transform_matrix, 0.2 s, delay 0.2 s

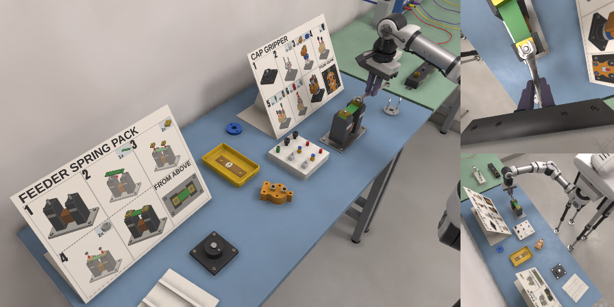R 663 -397 1017, 0 0 -100, 98 -21 0, 13. Base. Camera 305 697 1736, 48 -53 -69, -74 -67 0
matrix: 0.206 0.979 0.003 0.663 0.979 -0.206 0.003 -0.397 0.004 0.002 -1.000 1.017; gripper: 0.013
base: 0.000 0.000 0.000

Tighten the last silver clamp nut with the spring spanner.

matrix: 0.584 0.812 0.003 0.637 0.812 -0.584 0.006 -0.385 0.007 -0.001 -1.000 1.017; gripper: 0.000
